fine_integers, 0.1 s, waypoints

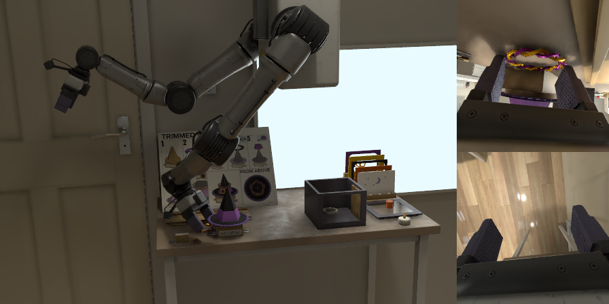R 725 -170 410, 50 0 -87, 0 -100 0, 94. L 296 -25 22, -50 37 -79, -59 -80 0, 69. Base. Camera 399 1548 628, -11 -97 -23, -99 13 -3
72531,-16987,41041,-30333,61,-8128,9400,29630,-2454,2225,-26523,8722,9130,6906,0,0,0

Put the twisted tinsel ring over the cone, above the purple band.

72531,-16988,41043,-30391,33,-7965,9400,30484,-2998,3375,-26492,8878,9104,6704,59,2,-1
